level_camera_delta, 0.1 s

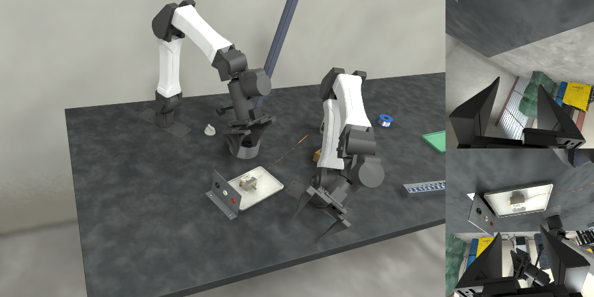R 151 710 878, 37 82 -43, 75 2 67, 75. L 294 728 606, -61 58 -54, 77 26 -59, 75. Camera 840, 8 63 77, 99 -12 0

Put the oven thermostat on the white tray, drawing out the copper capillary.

R499499501
